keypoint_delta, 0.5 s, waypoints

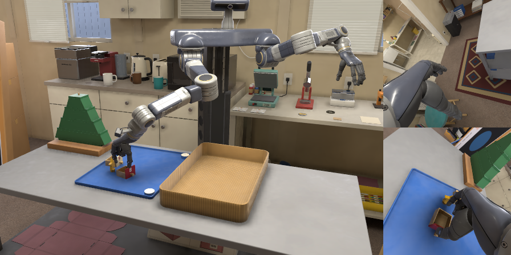R -276 562 1240, 0 100 0, -81 0 58, 39, tips 15 10 124, 15 84 125, 7 44 74, -10 40 66, -21 39 59. L 736 293 1588, 0 100 0, -32 0 95, 96, tips 15 12 123, 21 -106 124, 4 -106 125, -13 -107 122, -28 -104 102. Base. Camera 629, 0 32 95, 100 0 0

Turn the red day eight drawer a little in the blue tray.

R500538501503501497495501502t500500500i500500500m500500499r500500499l500500500 L500500500500500499500500499 B500500500
